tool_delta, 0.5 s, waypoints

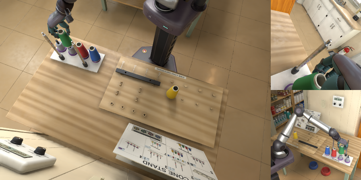R -375 688 561, 0 100 0, -96 -1 -29, 38, tips 15 20 124, 21 73 126, 5 73 126, -13 66 121, -28 69 109. Base. Camera 871, 2 94 34, 100 -2 0

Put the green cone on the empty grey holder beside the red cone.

R500500549500500500485t501513497i499492499m500494499r500500500l500500500 B500500500
